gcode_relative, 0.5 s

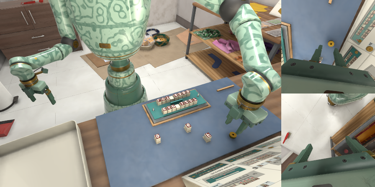R 366 -303 2, 0 0 -100, 0 100 0, 110. L 419 576 76, 0 -1 -100, 81 59 -1, 38. Base. Camera 829 348 585, -70 -19 -69, -22 97 -5

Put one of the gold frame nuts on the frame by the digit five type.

T2 G91 G1 X3.7 Y7.8 Z-3.8
